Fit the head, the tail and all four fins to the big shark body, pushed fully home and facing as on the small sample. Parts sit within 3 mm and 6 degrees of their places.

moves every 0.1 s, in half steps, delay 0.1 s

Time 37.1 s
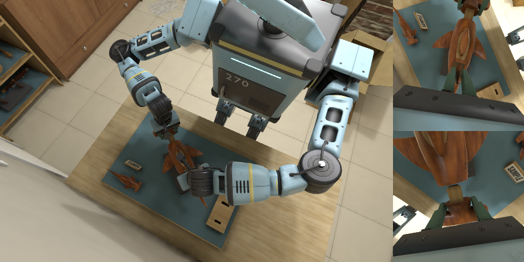C566 R471726347504600495410502455059e427675415 L494709301480590538590501544015e580643284

R508500485 L501508499
R510498481 L500506500
R513498475 L500508500
R514498471 L500510500
R514498474 L499510501
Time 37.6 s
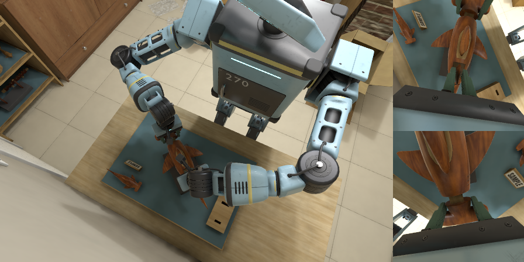C566 R474726341504600495411501455059e429678408 L494712301481590538590500545015e580645284

R513500478 L499512501
R508500485 L497514503
hold
hold
hold
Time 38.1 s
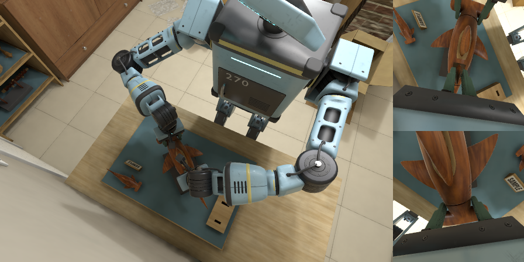C566 R475726339504600496411501455059e430679404 L493712301481590538590500545015e579646284

L500510500500500500493
L500510500500500500493
L500510500500500500493
hold
L500512503
L500516503
L498524504
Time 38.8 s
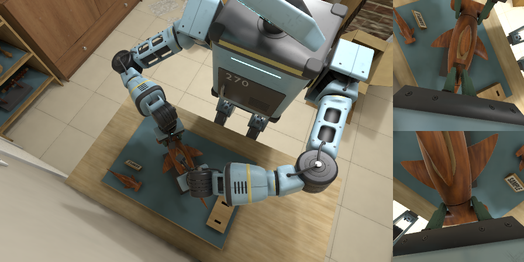C566 R475726339504600496411501455059e430679404 L493712301480590538589501545014e579646284

L497534505
L497536508
L497532508
L497528508
hold
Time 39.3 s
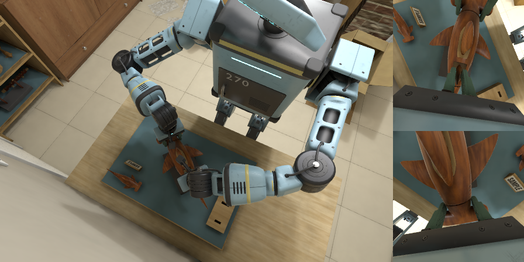C566 R475726339503600496411501455059e430679404 L494715301480591538589501545014e579647284

L497522505
L500510503
L501502499
L501498499
hold
